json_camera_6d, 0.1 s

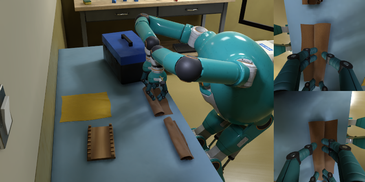R 75 -28 1485, 0 86 51, 98 -10 17, 11, tips 0 -15 146, 12 13 147, -12 13 147. L 96 32 1387, 0 86 51, -98 11 -17, 10, tips 0 14 145, 12 -13 146, -12 -13 146. Base. Camera 788, 0 -86 -51
{"right": {"position": [0.075, -0.028, 1.485], "rotation": [-0.196, -0.497, 0.845, 0.981, -0.102, 0.168], "gripper": 0.011, "thumb": [0.000, -0.015, 0.146], "index": [0.012, 0.013, 0.147], "middle": [-0.012, 0.013, 0.147]}, "left": {"position": [0.096, 0.032, 1.387], "rotation": [0.204, 0.499, -0.842, -0.979, 0.105, -0.175], "gripper": 0.010, "thumb": [0.000, 0.014, 0.145], "index": [0.012, -0.013, 0.146], "middle": [-0.012, -0.013, 0.146]}, "base": [0.000, 0.000, 0.000]}

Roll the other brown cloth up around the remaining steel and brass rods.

{"right": {"position": [0.066, -0.026, 1.484], "rotation": [-0.197, -0.497, 0.845, 0.980, -0.101, 0.169], "gripper": 0.010, "thumb": [0.000, -0.014, 0.145], "index": [0.012, 0.013, 0.147], "middle": [-0.012, 0.013, 0.147]}, "left": {"position": [0.088, 0.033, 1.386], "rotation": [0.203, 0.499, -0.843, -0.979, 0.103, -0.175], "gripper": 0.011, "thumb": [0.000, 0.015, 0.146], "index": [0.012, -0.013, 0.146], "middle": [-0.012, -0.013, 0.146]}, "base": [0.000, 0.000, 0.000]}
